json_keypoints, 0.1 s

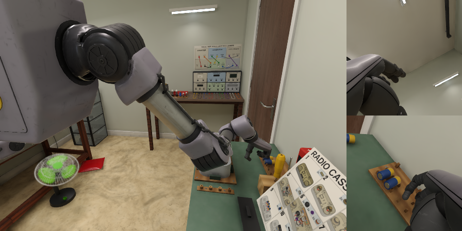R 464 -646 85, 0 0 -100, 37 -93 0, 38, tips 15 10 116, 24 82 116, 5 43 74, -11 40 66, -27 37 59. L 311 269 381, 98 -14 -16, -17 -4 -98, 96, tips 15 12 123, 26 -105 124, 5 -106 125, -16 -106 122, -40 -102 103. Base. Camera -303 -409 590, 91 20 -35, 19 -98 -4
{"right": {"points": [464.6, -645.8, 204.6, 453.5, -618.7, 84.7, 474.9, -672.6, 84.5], "thumb": [15.0, 9.9, 115.6], "index": [24.0, 82.3, 116.0], "middle": [5.0, 43.5, 74.0], "ring": [-11.3, 40.0, 66.0], "little": [-27.0, 37.3, 59.1]}, "left": {"points": [193.5, 286.1, 400.8, 300.7, 266.6, 324.0, 320.7, 271.8, 438.1], "thumb": [15.0, 12.0, 123.1], "index": [25.9, -105.5, 124.4], "middle": [5.0, -106.2, 125.3], "ring": [-16.1, -106.4, 121.7], "little": [-39.7, -102.0, 103.2]}, "base": [0.0, 0.0, 0.000]}

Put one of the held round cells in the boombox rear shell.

{"right": {"points": [462.1, -651.2, 199.6, 451.3, -624.6, 79.6, 473.4, -678.3, 79.7], "thumb": [14.8, 9.8, 115.5], "index": [24.1, 82.1, 116.0], "middle": [5.0, 43.5, 74.1], "ring": [-11.5, 40.4, 65.5], "little": [-27.3, 37.6, 58.7]}, "left": {"points": [194.1, 286.4, 401.0, 301.3, 267.1, 324.2, 321.2, 272.2, 438.4], "index": [25.9, -105.4, 124.4]}}
